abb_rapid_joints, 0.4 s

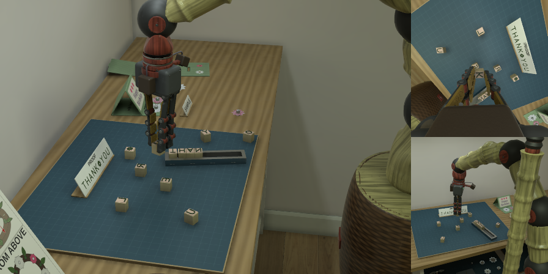R joints -12 15 20 82 0 61 -52, 636 130 136, 2 1 -100, 89 -45 1, 23. Torso joints 120. Base. Camera 331 1352 811, 14 -87 -47, -99 -16 1
MoveAbsJ [-11.9,15.4,20.3,82.2,0.3,60.7,-51.6], vmax, fine, tool0;
g_MoveTo 23.2;
Set_torso [120.4];
Set_base [0.0,0.0,0.0];

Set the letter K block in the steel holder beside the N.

MoveAbsJ [-4.7,6.7,23.9,92.7,-0.3,55.8,-28.5], vmax, fine, tool0;
g_MoveTo 18.6;
